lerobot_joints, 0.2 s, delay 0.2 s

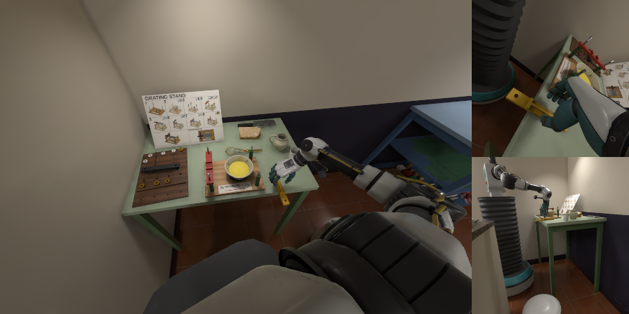R joints -12 65 102 98 -69 -73, 327 -401 913, 0 0 -100, 26 96 0, 39, tips 15 20 124, 21 74 125, 4 74 125, -13 74 122, -28 77 109. Torso joints 448. Base. Head -26 49. Camera 61 -40 1548, 59 -28 -75, -43 -90 0
{"j1.pos": -12.1, "j2.pos": 64.8, "j3.pos": 101.8, "j4.pos": 98.2, "j5.pos": -69.1, "j6.pos": -72.7, "grip.pos": 41, "thumb_x.pos": 15.0, "thumb_y.pos": 19.9, "thumb_z.pos": 124.3, "index_x.pos": 20.7, "index_y.pos": 74.0, "index_z.pos": 125.4, "middle_x.pos": 3.9, "middle_y.pos": 74.1, "middle_z.pos": 125.0, "ring_x.pos": -12.6, "ring_y.pos": 74.2, "ring_z.pos": 121.8, "little_x.pos": -27.7, "little_y.pos": 76.9, "little_z.pos": 109.2, "t1.pos": 447.7, "forward.pos": 0.0, "left.pos": 0.0, "turn_left.pos": 0.0, "pan.pos": -25.7, "tilt.pos": 48.6}

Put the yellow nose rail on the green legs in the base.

{"j1.pos": -10.1, "j2.pos": 60.3, "j3.pos": 98.8, "j4.pos": 94.7, "j5.pos": -71.8, "j6.pos": -74.4, "grip.pos": 40, "thumb_x.pos": 15.2, "thumb_y.pos": 19.8, "thumb_z.pos": 124.3, "index_x.pos": 20.7, "index_y.pos": 74.1, "index_z.pos": 125.4, "middle_x.pos": 3.9, "middle_y.pos": 73.3, "middle_z.pos": 125.0, "ring_x.pos": -12.6, "ring_y.pos": 75.0, "ring_z.pos": 121.8, "little_x.pos": -27.7, "little_y.pos": 76.8, "little_z.pos": 109.2, "t1.pos": 447.7, "forward.pos": -0.2, "left.pos": 0.1, "turn_left.pos": 0.0, "pan.pos": -25.7, "tilt.pos": 48.6}
